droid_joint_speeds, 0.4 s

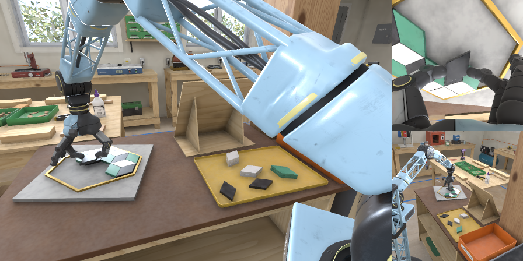R joints 13 54 -5 72 5 54 -52, 855 -219 927, 0 1 -100, 83 56 0, 38, tips 0 -33 158, 30 110 168, 0 28 160, -30 110 168. Torso joints 544. Base. Camera 197 210 1329, 41 -82 -39, -89 -45 1

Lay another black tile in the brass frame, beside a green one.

[-0.08, 0.42, -0.03, -0.87, 0.03, 0.46, 0.32, 0.85, 0.000, 0.000, 0.000, 0.000, 0.000, 0.000, 0.000, 0.000, 0.000, 0.000, 0.000, 0.000, 0.000, 0.000, 0.000, 0.000]
